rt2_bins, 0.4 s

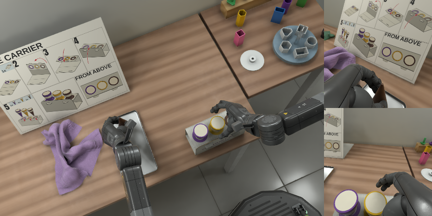R 490 141 942, 11 53 -84, 97 -25 -3, 80, tips 15 -1 124, 24 94 125, 6 94 125, -10 40 62, -22 39 58. L 658 443 891, 47 -45 -76, -69 -72 0, 19, tips 16 -29 124, 24 -62 124, 7 -65 125, -10 -40 63, -21 -39 57. Base. Camera 191 401 2067, 36 -9 -93, -41 -91 -7

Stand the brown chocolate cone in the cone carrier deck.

0 132 127 163 137 132 124 42 128 128 128 128 128 128 128 128 128 128 128 129 128 128 129 124 129 168 115 129 130 243 128 128 128 128 128 128 128 128 128 128 128 125 128 128 125 128 128 128
